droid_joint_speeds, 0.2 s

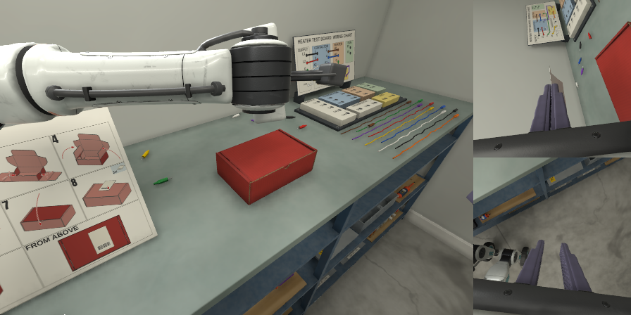R joints 131 74 -110 102 102 -103 27, 412 -419 179, 7 0 -100, 0 -100 0, 30. L joints 107 10 -91 96 33 -76 9, 630 -66 311, 95 -17 -27, -30 -17 -94, 0. Torso joints 361. Base. Head 0 36. Camera 157 1 446, 81 0 -59, 0 -100 0

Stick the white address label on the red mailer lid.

[0.01, -0.02, 0.01, -0.01, 0.01, -0.02, 0.01, 0.77, -0.29, -0.52, -0.39, -0.44, -0.51, -0.05, 0.39, 1.00, -0.008, 0.000, 0.000, 0.00, 0.00, 0.00]
